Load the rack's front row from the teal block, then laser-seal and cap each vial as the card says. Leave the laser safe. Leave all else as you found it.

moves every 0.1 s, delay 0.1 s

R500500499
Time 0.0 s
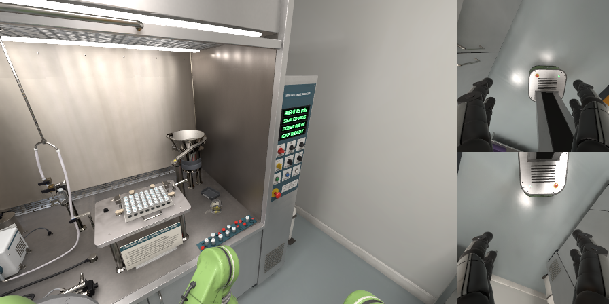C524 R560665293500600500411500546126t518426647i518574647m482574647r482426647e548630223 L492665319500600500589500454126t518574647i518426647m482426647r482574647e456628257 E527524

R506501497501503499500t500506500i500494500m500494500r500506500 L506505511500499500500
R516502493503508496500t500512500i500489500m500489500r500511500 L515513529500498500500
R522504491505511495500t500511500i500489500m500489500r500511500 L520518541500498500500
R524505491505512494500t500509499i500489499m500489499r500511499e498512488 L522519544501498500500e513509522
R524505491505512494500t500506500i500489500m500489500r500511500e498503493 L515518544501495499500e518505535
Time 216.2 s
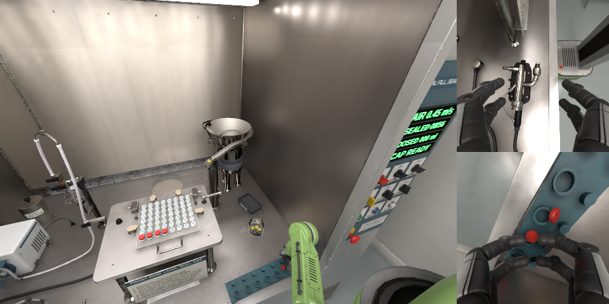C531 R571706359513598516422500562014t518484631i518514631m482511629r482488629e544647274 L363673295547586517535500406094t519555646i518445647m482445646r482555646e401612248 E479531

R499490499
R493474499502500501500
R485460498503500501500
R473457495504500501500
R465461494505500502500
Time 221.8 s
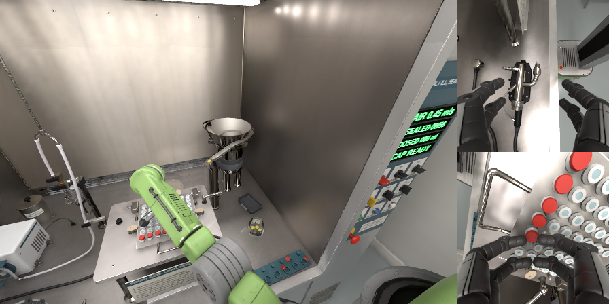C531 R450650364514598516425500566014t518484631i518514631m482507628r482491628e496605301 L364673295547586517535500406094t519555646i518445647m482445646r482555646e402611247 E479531

hold
hold
R502502499
R502505499
R502504499
hold
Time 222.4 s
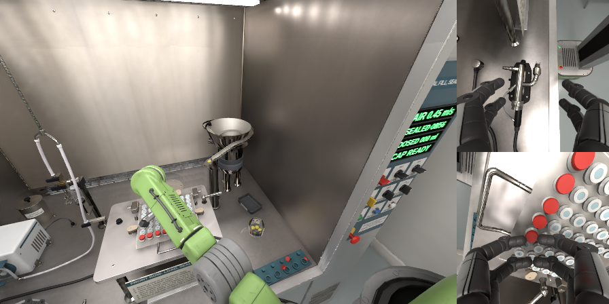C531 R450651364514598516425500566014t518484631i518514631m482507628r482491628e496606301 L364673295547586517535500406094t519555646i518445647m482445646r482555646e402611247 E479531

hold
R502501499t500502499i500497499
Rt500500499i500499500
Rt500499500i500501500m500501500r500499500
R502499500t500498500i500502500m500502500r500498500
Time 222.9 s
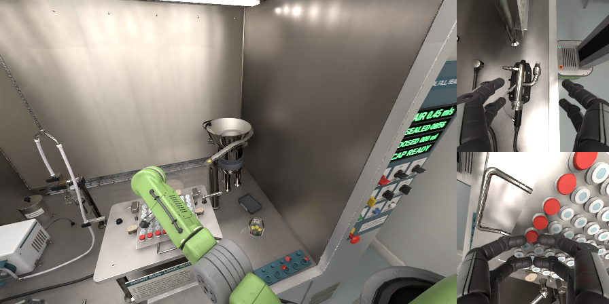C531 R450651364513598516425500566014t518484630i518514631m482507628r482491628e496606301 L364673295547586517535500406094t519555646i518445647m482445646r482555646e402611248 E479531

R502497500t500497500i500503500m500503500r500497500
R503493499t500496500i500504500m500505500r500496500
R515483498501501499500i500505500m500509502r500492501
R529477497502502498500m500509502r500492502
R542483496502504497500m500507502
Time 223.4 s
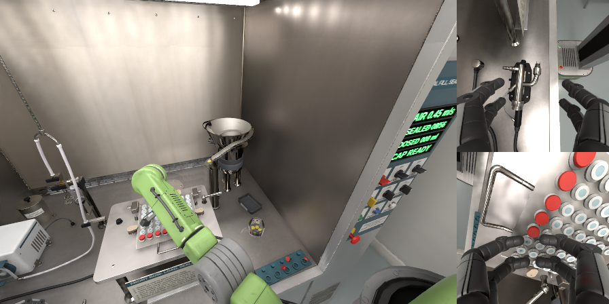C531 R454646364515597517425500566023t518480630i518519631m482514629r482485629e500604299 L364673295547586517535500406094t519555646i518445647m482445646r482555646e402611247 E479531

R551493496502505496500
R554498496502505496500m500502501
R554499496502505496500t501501500
R553500496502505495500
R553501497502505495500
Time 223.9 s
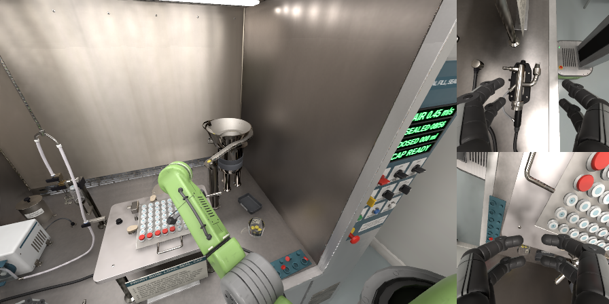C531 R481643362521596520431500572025t518480630i518520631m482519630r482481630e514609291 L363673295547586517535500406094t519555646i518445647m482445646r482555646e402611247 E479531

R553503497502505495500
R553505497503506495500
R553510498503506495500
R552514498503506495500
R550518499503506495500
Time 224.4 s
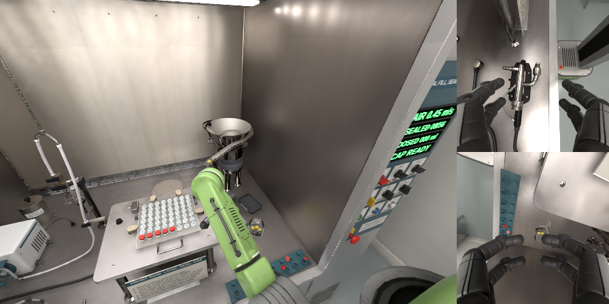C531 R509647361531592522438502579024t519480630i518520631m482519630r482481630e526617283 L363673295547586517535500406094t519555646i518445647m482445646r482555646e402611248 E479531

R548521500503506495500
R546525501503506495500
R544528501503505495500
R542532502503505495500
R540534502504506495500
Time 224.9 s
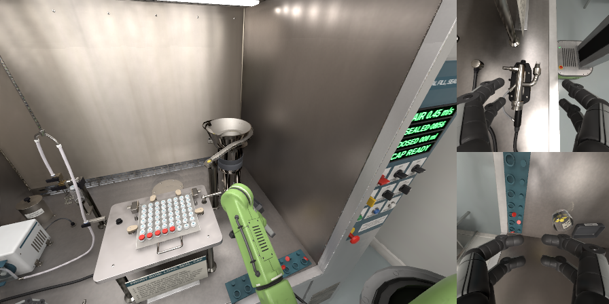C531 R531658361540589523446502584024t519480630i518520631m482519630r482481630e532626278 L363673295547586517535500406094t519555646i518445647m482445646r482555646e401611248 E479531

R539535503504506495500
R538536503504505495500
R537536503504505495500
R537536503504505495500
R536536503504504496500
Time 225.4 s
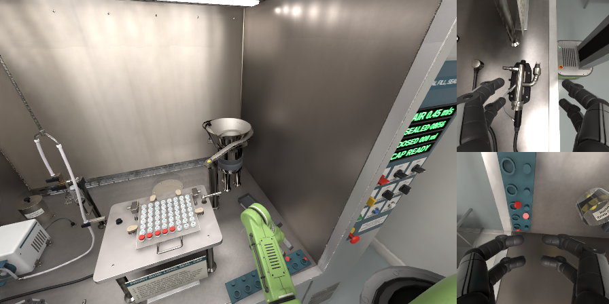C531 R555679363551583523457502590024t519480630i518520631m482519630r482481630e537637273 L363673295547586517535500406094t519555646i518445647m482445646r482555646e401611248 E479531

R534537503503504496500
R525538502503503497500
R514536501502502498500
R506523500
R502509499
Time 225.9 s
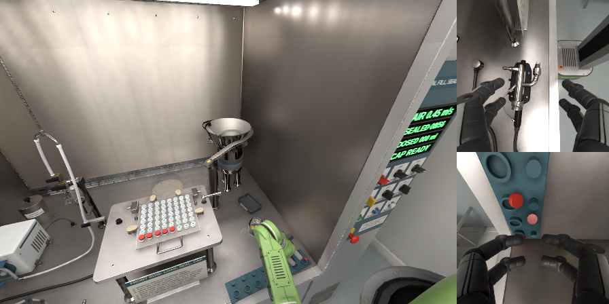C531 R568699364557579522463501593024t519480630i518520631m482519630r482481630e538642273 L363673295547586517535500406094t519555646i518445647m482445646r482555646e401611248 E479531

hold
hold
hold
hold
hold
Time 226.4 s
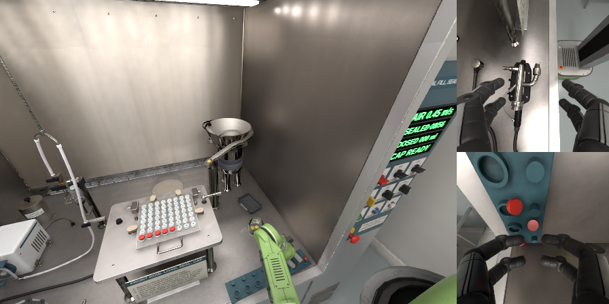C531 R568700364557579523462500593024t519480630i518520631m482519630r482481630e538642273 L363673295547586517535500406094t519555646i518445647m482445646r482555646e401611248 E479531

hold
R500500500
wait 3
R500509499501500500500
R500516499
R500514499
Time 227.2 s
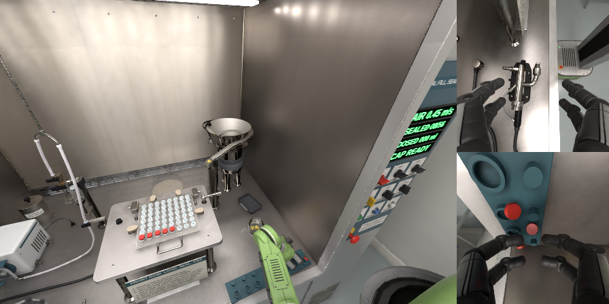C531 R568704364557579523463500593024t519480630i518520631m482519630r482481630e538643273 L363673295547586517535500406094t519555646i518445647m482445646r482555646e401611248 E479531

R500507500
hold
hold
R501500499
R501500499
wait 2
Rt500505500i500494499m500495500r500504500
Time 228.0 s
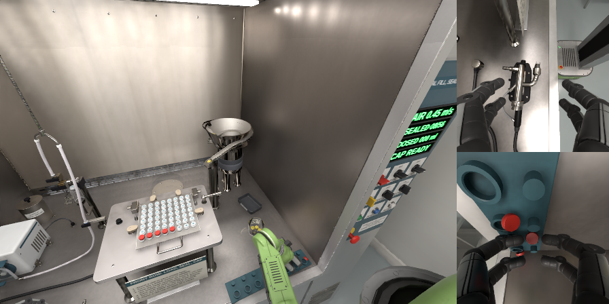C531 R568706364557579524462500593024t519480630i518520631m482519630r482481630e538644273 L363673295547586517535500406094t519555646i518445647m482445646r482555646e401611248 E479531

hold
Rm500495500r500504500
Rt500503500i500495500m500495500r500504500
Rt500498500i500500501m500496500r500504500
Rt500499500i500499500m500499500r500501500
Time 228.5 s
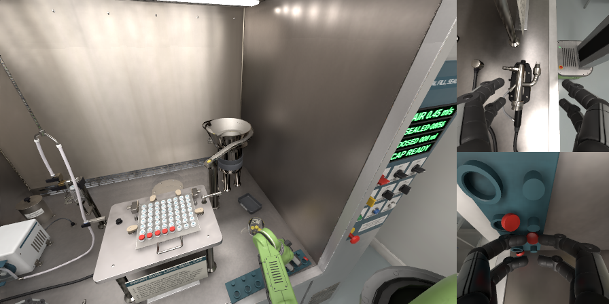C531 R568705364557579524462500593015t519485631i518515631m482513631r482485630e538644273 L363673295547586517535500406094t519555646i518445647m482445646r482555646e401611248 E479531

Rt500501498i500496497m500498498r500502498
Rt500505498i500493497m500495497r500504498
R501498499
R501494499m500497499
R501491500
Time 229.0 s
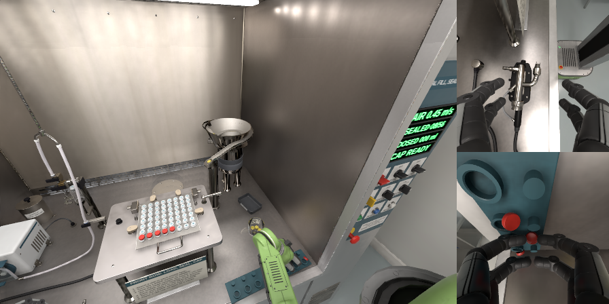C531 R568704364557579524462500593014t519484631i518514631m482508628r482490628e538643273 L363673295547586517535500406094t519555646i518445647m482445646r482555646e401611248 E479531

R501490500
R500492499
hold
hold
hold
R501507500
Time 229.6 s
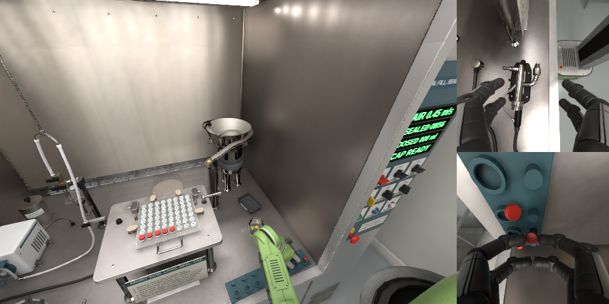C531 R567702364557579524462499593014t519484631i518514631m482508628r482491628e538643273 L363673295547586517535500406094t519555646i518445647m482445646r482555646e401611248 E479531

R501513500
R501510500
R501503499
hold
hold
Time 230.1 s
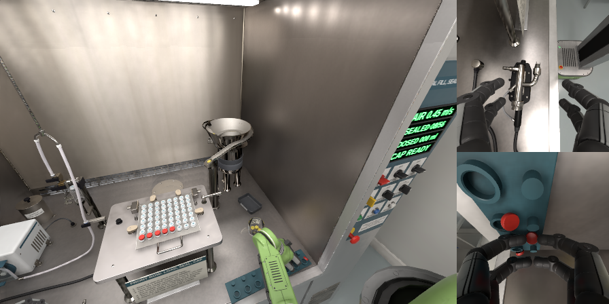C531 R567705364557579523462500593014t519484631i518514631m482508628r482491628e538644273 L363673295547586517535500406094t519555646i518445647m482445646r482555646e401611248 E479531

Rt500503498i500496498
Rt500501499i500499499
Rt500499500i500501500m500501500r500499500
Rt500498500m500502500r500498500
Rt500497500i500503500m500503500r500497500
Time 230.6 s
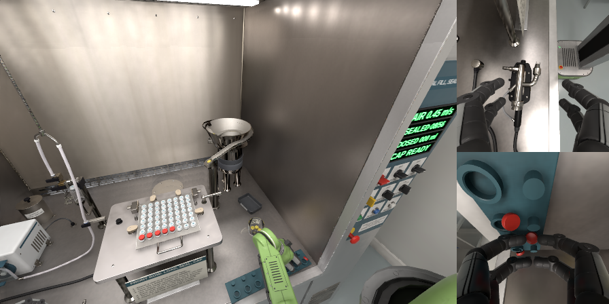C531 R568705364557579523462500593016t519483631i518515631m482509628r482490628e538644273 L363673295547586517535500406094t519555646i518445647m482445646r482555646e401611248 E479531

Rt500497500i500504500m500505500r500495500
Rt500497500i500505500m500509502r500492502
Rm500509502r500493502
Rr500495502
Rt499500500r500497501
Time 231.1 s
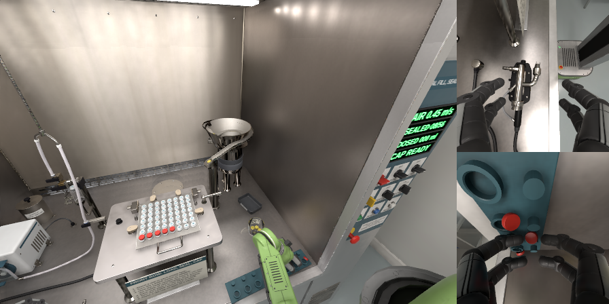C531 R568705364557579524462500593025t519479631i518520631m482518630r482482630e538644273 L363673295547586517535500406094t519555646i518445647m482445646r482555646e401611248 E479531

Rm500502501
hold
R501499499
R501494499
R501490500
R501488500
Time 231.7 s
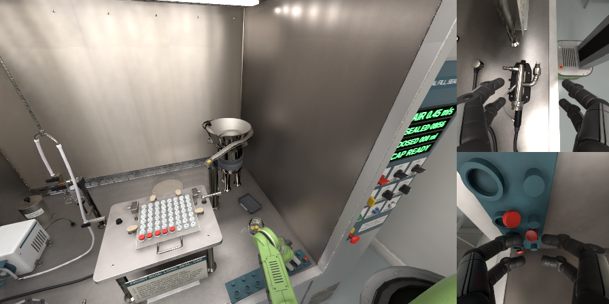C531 R568703364557579524462500593025t518480631i518520631m482520631r482480630e538643273 L363673295547586517535500406094t519555646i518445647m482445646r482555646e401611248 E479531

R501488500
R501493499
hold
hold
hold
R501498500500497500500
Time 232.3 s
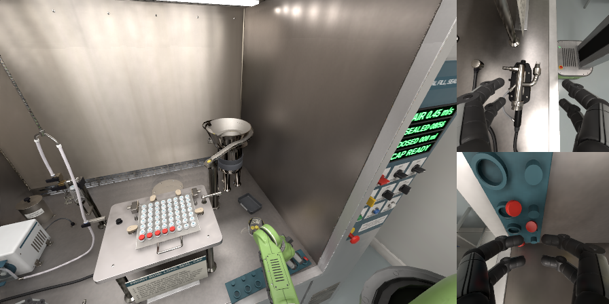C531 R568700364557579523462500593025t518480631i518520631m482520631r482480630e538642273 L363673295547586517535500406094t519555646i518445647m482445646r482555646e401611248 E479531

R501497500500495500500
R501499500500496500500
R501501500
hold
hold
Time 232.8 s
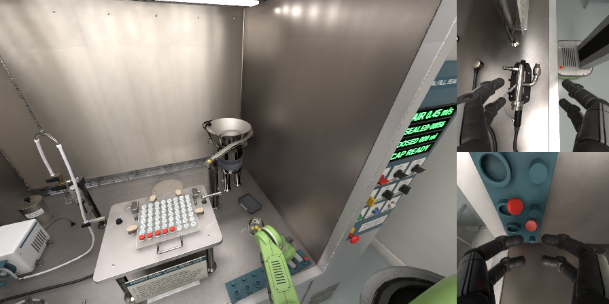C531 R568700365556579526458500591025t518480631i518520631m482520631r482480630e539643271 L363673295547586517535500406094t519555646i518445647m482445646r482555646e401611248 E479531

hold
R500509498
R500516498500501500500
R500514498
R500507499
R501503499
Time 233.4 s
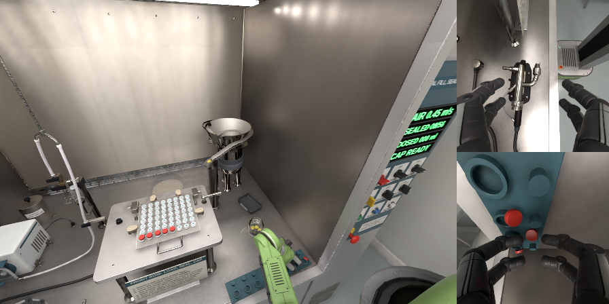C531 R567705364556579526458500591025t518480631i518520631m482520631r482480630e538644272 L363673295547586517535500406094t519555646i518445647m482445646r482555646e401611248 E479531

hold
hold
hold
Rt500506499i500495500m500495500r500505500
hold
Rt500505500i500495500m500495500
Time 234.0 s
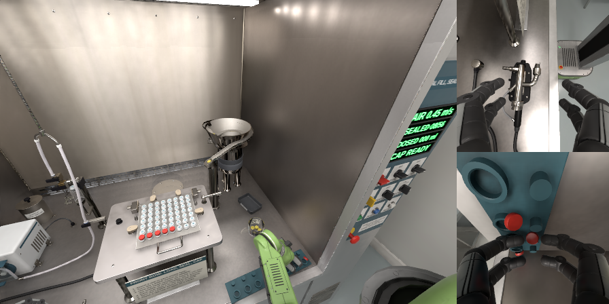C531 R568706364556579526458500591018t518484630i518517631m482517631r482483630e538644272 L363673295547586517535500406094t519555646i518445647m482445646r482555646e401611248 E479531

Rt500503500i500495500m500495500r500505500
Rt500498500i500499500m500499500r500501500
Rt500500498i500496498m500497498r500503498
Rt500502498i500495497m500497498r500503498
Rt500504498i500494497m500495498r500505498
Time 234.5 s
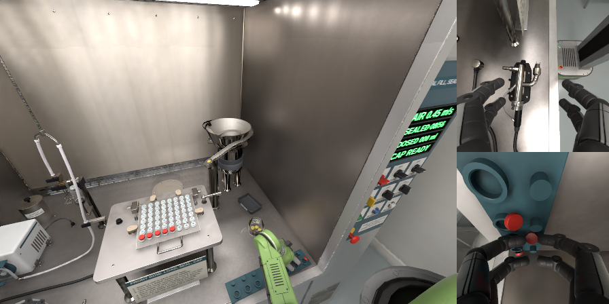C531 R568706364556579526458500591015t518484630i518514630m482512629r482488629e539644272 L363673295547586517535500406094t519555646i518445647m482445646r482555646e401611248 E479531

R501498500
R501494499
R501491499
R501490499
R500492500
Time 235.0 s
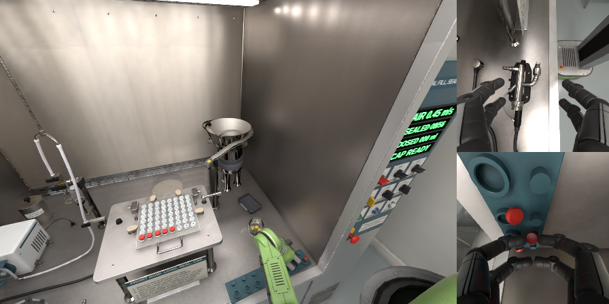C531 R568702364556579526458500591015t518484630i518514630m482509628r482492628e539643271 L363673295547586517535500406094t519555646i518445647m482445646r482555646e401611248 E479531

hold
hold
R501500499
hold
R496489498500499501500
R486470497500498502500
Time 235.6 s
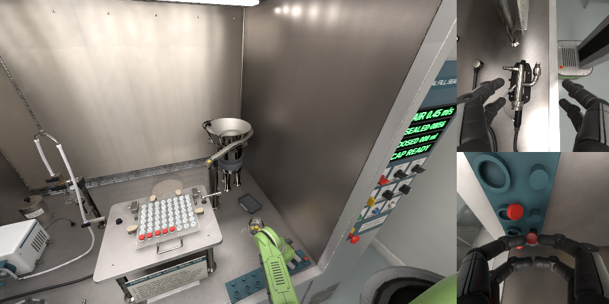C531 R567701364556579526458500591015t518484630i518514630m482509628r482492628e538643271 L363673295547586517535500406094t519555646i518445647m482445646r482555646e401611248 E479531

R476459496500497503500
R468459495500496504500
R464461494500495505500
R463461495499495505500
R463462495499495505500
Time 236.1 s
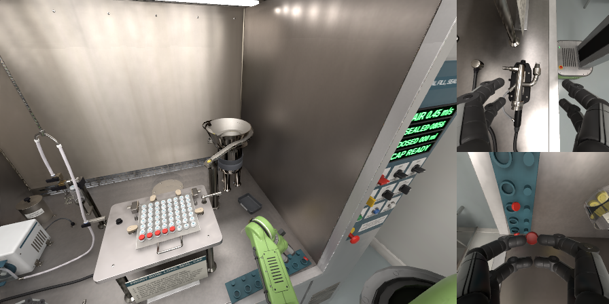C531 R551680362548582531451496587014t518484630i518514630m482509628r482492628e537637268 L363673295547586517535500406094t519555646i518445647m482445646r482555646e401611248 E479531

R463462495500495506500
R463461494500495506500
R463461494499495505500
R462463494499495505500e490487512
R460465496498495505500e488489516
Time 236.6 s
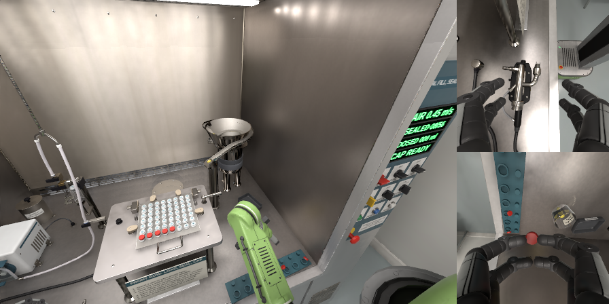C531 R532661360538586535444492583014t518484630i518514630m482509628r482492628e535631269 L363673295547586517535500406094t519555646i518445647m482445646r482555646e401611248 E479531

R458467498498495505500e484489520
R455470499497495505500e482486522
R453475500496495505500e479483523 Le499500500
R451479502495495505500
R450484504495494504500
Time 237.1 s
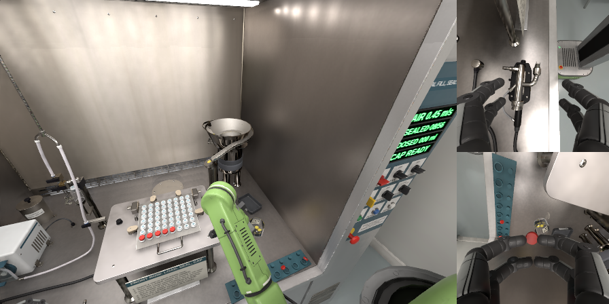C531 R508646359528590534437490577014t518484631i518514630m482509628r482492628e527625279 L363674295547586517535500406094t519555646i518445647m482445646r482555646e401612248 E479531

R449488505494494504500
R448492506493495504500t500505497i500495499
R447496508493495504500
R448498509493494503500
R448499509492494503500
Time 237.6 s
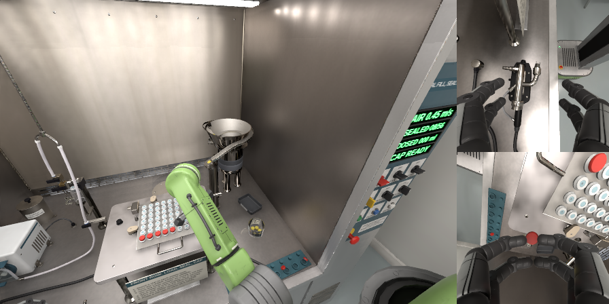C531 R476641363519595524430496571014t518485630i518515631m482509628r482492628e509608294 L363674295547586517535500406094t519555646i518445647m482445646r482555646e402612248 E479531

R453505507493495504500
R463514506495496504500
R477515503497497503500
R491508501t501503499i500493496
R500503500501499501500
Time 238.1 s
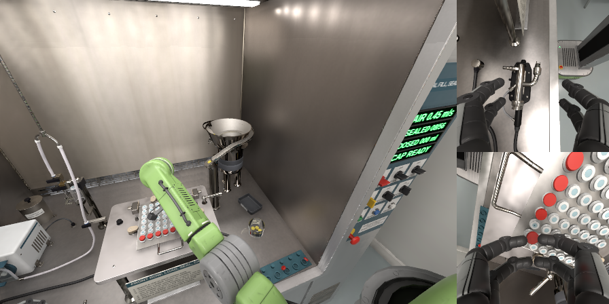C531 R456645366514598515425501566014t518485630i518515632m482509628r482492628e499603302 L364674295547586517535500406094t519555646i518445647m482445646r482555646e403612247 E479531

hold
hold
hold
hold
R499509497
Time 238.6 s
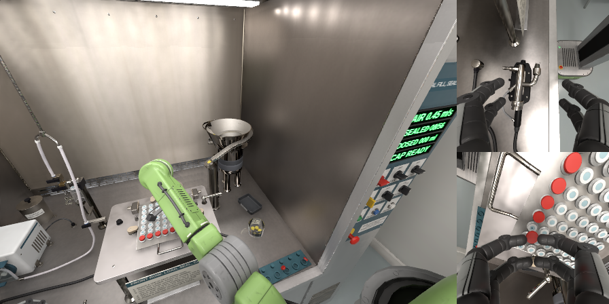C531 R456646366514598516425500566014t519485630i518514631m482509628r482492628e499604302 L364674295547586517535500406094t519555646i518445647m482445646r482555646e402612247 E479531

R498517496
R499514497
R501505499
R503501501
R504501502
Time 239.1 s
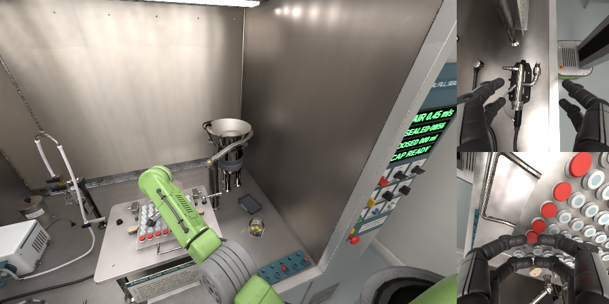C531 R455651365514598516425500566014t519485630i518514631m482509628r482492628e499607301 L364674295547586517535500406094t519555646i518445647m482445646r482555646e402612247 E479531

R504501502
R504501502
R503503501
R503504500
R502505500
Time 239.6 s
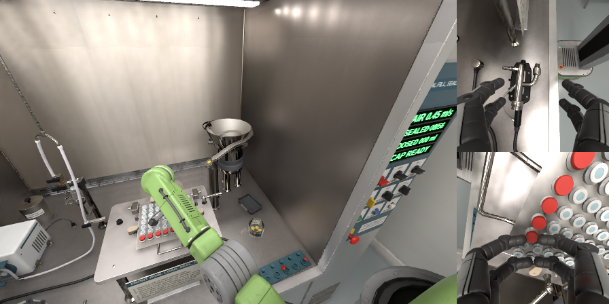C531 R456652367513598516425500566014t519484630i518514631m482509628r482492628e499608302 L364674295547586517535500406094t519555646i518445647m482445646r482555646e402612248 E479531

R502506500
R502506500i501495498
R502505500
R502500500
R502494500
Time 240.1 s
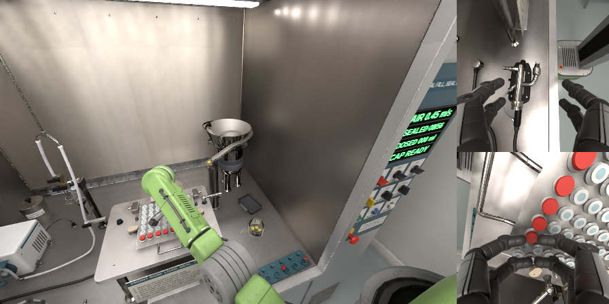C531 R455652367513598516425500566014t519484630i518514630m482509628r482492628e499608302 L363674295547586517535500406094t519555646i518445647m482445646r482555646e402612248 E479531

R502493500
R502495500i501494497
hold
Ri501494497
Ri501494497
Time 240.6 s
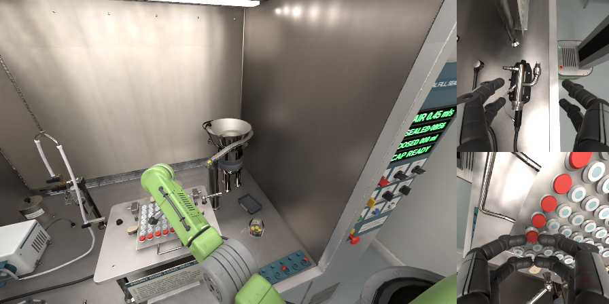C531 R456650367514598516425500566014t519485630i518515631m482509628r482492628e499606302 L364674295547586517535500406094t519555646i518445647m482445646r482555646e402612247 E479531

Ri501494497
Ri502494497
Ri502494497
Ri502494497
Ri502494497
